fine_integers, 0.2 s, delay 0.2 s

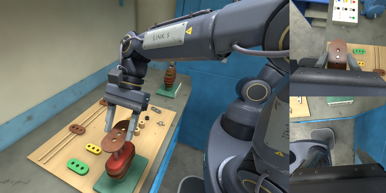R 199 -320 288, 0 0 -100, 0 -100 0, 110. L 428 270 226, 1 50 -86, 100 -1 0, 57. Base. Camera 250 502 534, 34 -76 -56, -91 -42 2
19876,-32037,28849,-31411,11,27,11000,42805,27034,22615,-19353,-19167,-5253,5672,0,0,0

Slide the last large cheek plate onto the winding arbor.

19883,-32042,28845,-31413,10,16,11000,42845,27038,18889,-19382,-19158,-5125,4723,11,4,-1
